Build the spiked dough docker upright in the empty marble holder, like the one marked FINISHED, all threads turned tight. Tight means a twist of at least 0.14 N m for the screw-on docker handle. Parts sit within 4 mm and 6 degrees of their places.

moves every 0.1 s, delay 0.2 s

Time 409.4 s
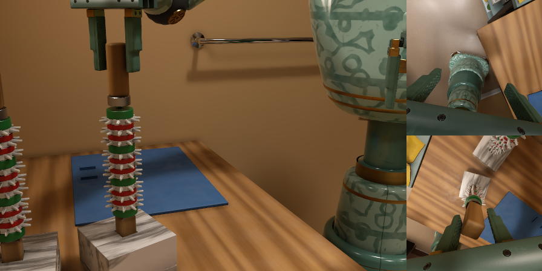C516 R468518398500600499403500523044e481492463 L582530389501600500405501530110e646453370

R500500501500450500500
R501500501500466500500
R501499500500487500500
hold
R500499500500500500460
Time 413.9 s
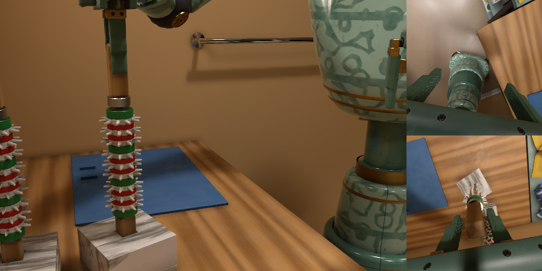C516 R467518398500600500531500405044e482494462 L582530389501600500405501530110e646453370

R501499501500499500500
R501499500500483500500
R500500500500462500500
R500500500500451500500e499498501
R500499501500448501500
R501499501500448500500
R500499501500449500500
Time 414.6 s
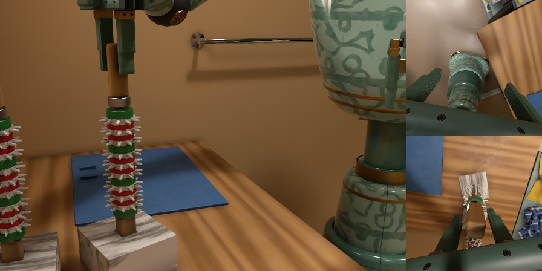C516 R468518398500600500577500437044e481492463 L582530389501600500405501530110e646453370

R500500500499449500500
R500500500499449500500
R501500500500448500500
R501499500500448500500
R500499500500449500500
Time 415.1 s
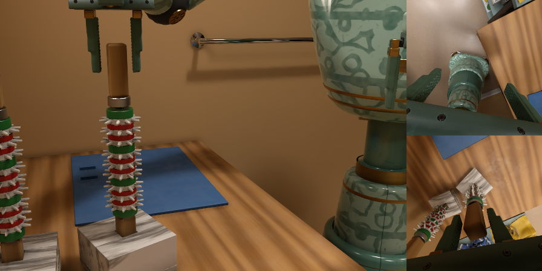C516 R467518398500600499596501529044e481492463 L582530389501600500405501530110e646453370

R500500501500449500500
R500500501500448501500
R501499500499448501500
R501499500499448500500
R500500501500449500500
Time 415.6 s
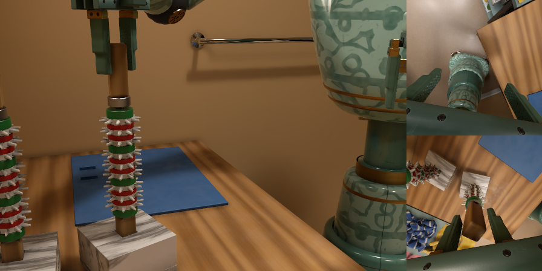C516 R468518398500600500528501596044e481492463 L582530389501600500405501530110e646453370

R500500501500449500500
R500499500500449500500
R500499500500448500500
R501500500500449500500
R501500501499449500500
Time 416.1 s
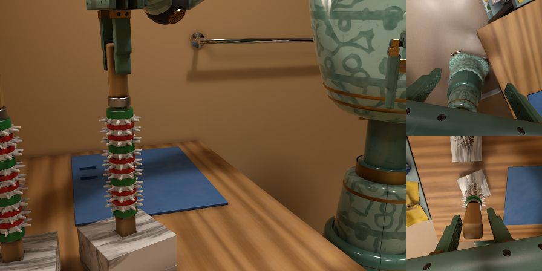C516 R468518398500600500436500577044e481491463 L582530389501600500405501530110e646453370

R500499501499448500500
R500499501500448500500
R500499500500450500500
R500500500500466500500
R500500500500487500500
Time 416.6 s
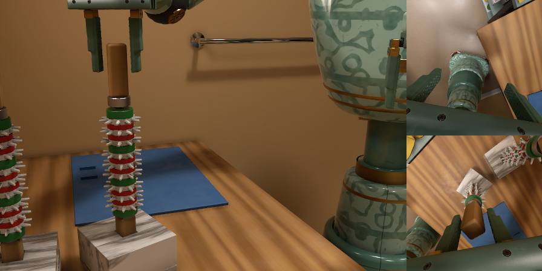C516 R468518398500600500401500490044e481491463 L582530389501600500405501530110e646453370

hold
R501499501500500500460
R501499501500500500460
R500500500500501500475
hold
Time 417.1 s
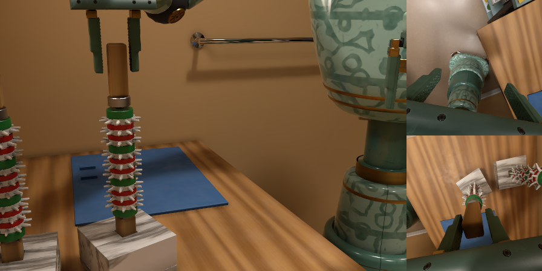C516 R468518398500600500405500469025e481491463 L582530389501600500405501530110e646453370

R500500500500501500500
R500500500500517500500
R500500500500538500500
R501500500500549500500
R501500501500551500500
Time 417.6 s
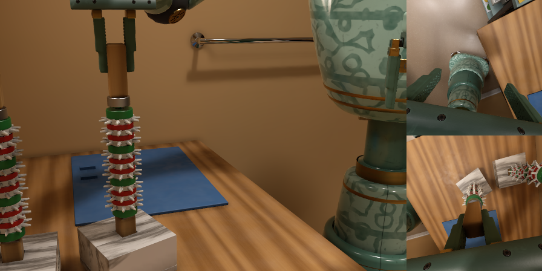C516 R467518398500600500401500488025e482493462 L582530389501600500405501530110e646453370

R500500500500551500500
R500500500500552500500
R500500500500551500500
R500500500500550500500
R500500500500540500500
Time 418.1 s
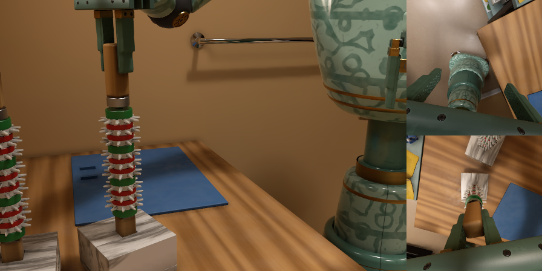C516 R468518398500600500427500569025e483494462 L582530389501600500405501530110e646453370

R500500501500526500500
R500500501500519500500
R500500500500517500500
R500500500500516500500
R500500500500518500500
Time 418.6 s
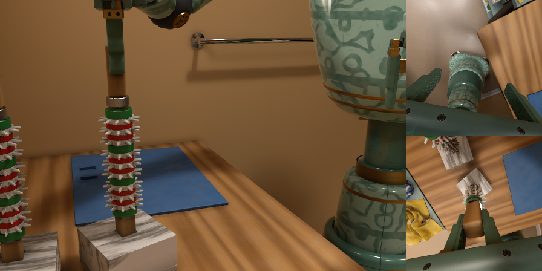C516 R468518398500600499485501599025e483494462 L582530389501600500405501530110e646453370

R500500500501529500500
R500500500501542500500
R500500501500549500500
R500500501500551500500
R500500501501551500500
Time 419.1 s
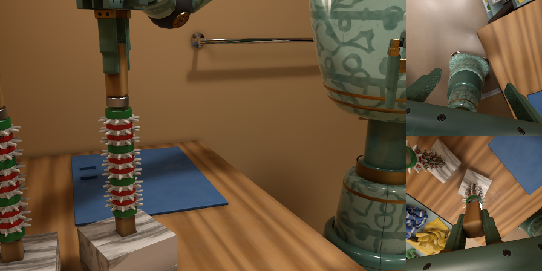C516 R468518397500600499544501590025e483494462 L582530389501600500405501530110e646453370

R500500501501551500500
R500500501501552500500
R500500501501551500500
R500500501501540500500
R501500501501526500500
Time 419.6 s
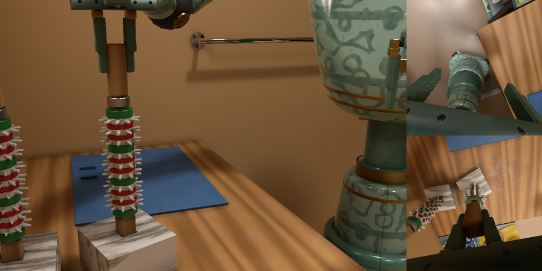C516 R467518398500600499599501514025e483494462 L582530389501600500405501530110e646453370

R501500501501519500500
R500500501501517500500
R500500501501517500500
R500500501501518500500
R500500501501528500500
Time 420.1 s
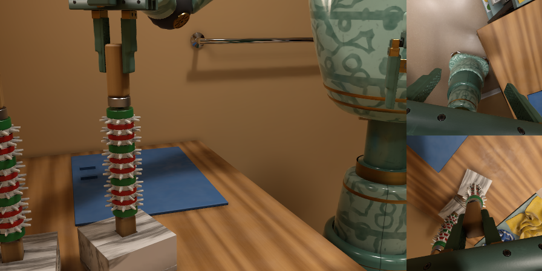C516 R468518398499600499595500468025e483494462 L582530389501600500405501530110e646453370

R500500501501542500500
R500500501501549500500
R501500501501550500500
R501500501500534500500
R500500501500514499500
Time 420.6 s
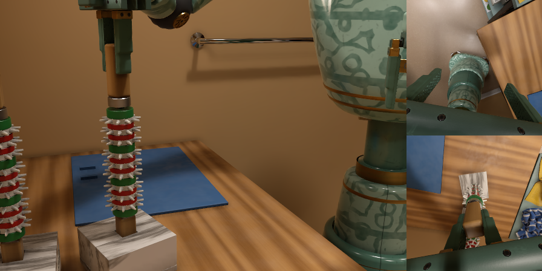C516 R467518398499600500552500415025e483494462 L582530389501600500405501530110e646453370

hold
hold
R501500500501499500519
hold
R501500501500500500500
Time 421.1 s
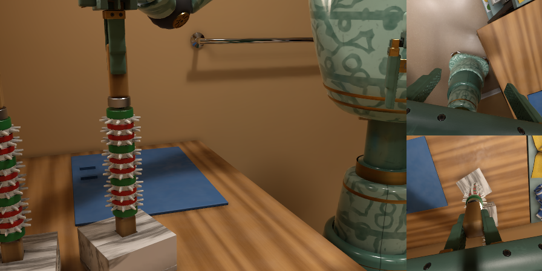C516 R467518398499600500532500405025e483494462 L582530389501600500405501530110e646453370

hold
R500499501500499500500
R500499500500482500500
R500499500500461500500
R500499500500451500500e498498501
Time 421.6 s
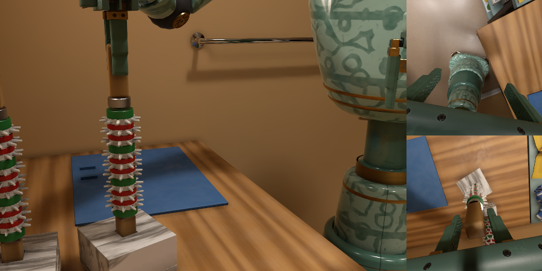C516 R468518398499600500533500406044e483494462 L582530389501600500405501530110e646453370

R500499501500449500500
R501500500500449500500
R500500500500449500500
R500500500500449500500
R500499500500449500500
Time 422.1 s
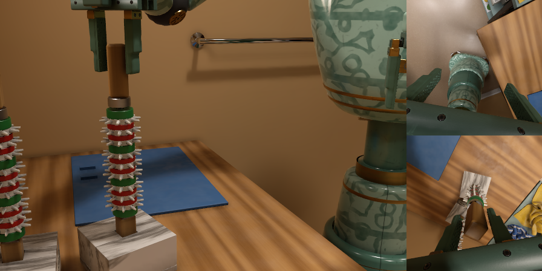C516 R468518398499600500596501474044e481492463 L582530389501600500405501530110e646453370

R501499501500448501500
R501499501500448501500
R500500500500449500500
R500500500500449500500
R500500500500449500500
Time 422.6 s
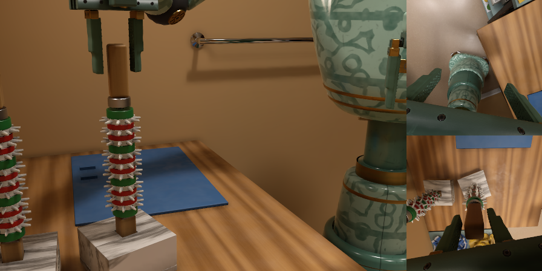C516 R468518398499600499576501566044e481492463 L582530389501600500405501530110e646453370

R500499501500448500500
R501499501500448500500
R501500500500448501500
R500500500500448500500
R500499500500448500500
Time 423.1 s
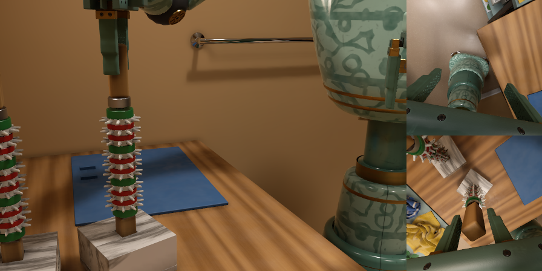C516 R468518398500600499498501600044e481492463 L582530389501600500405501530110e646453370

R500499500499448500500
R501500501499448500500
R501500501500448500500
R500499500500448500500
R500499500500449500500
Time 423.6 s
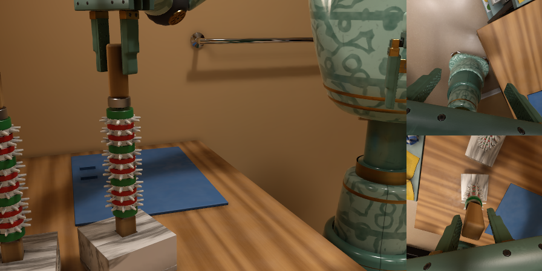C516 R468518398500600499410500545044e481492463 L582530389501600500405501530110e646453370

R501500500500450501500
R500500501500466501500
R500499501500487500500
hold
R500499500500500500460
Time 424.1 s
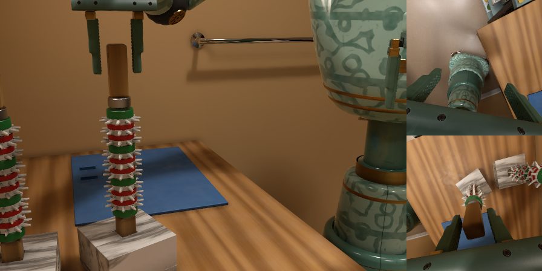C516 R468518398499600500405499468044e481492463 L582530389501600500405501530110e646453370

R500500500500500500460
R501500501500500500467
hold
R500500500500502500500
R500500500500518499500
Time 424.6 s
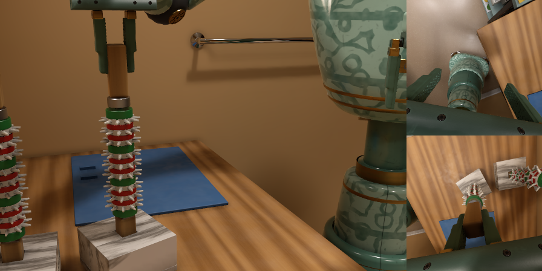C516 R468518398499600500406499467025e481492463 L582530389501600500405501530110e646453370

R500500500500538499500
R501500500500548500500
R501500500500551500500
R500500500499552500500
R500500500499552500500
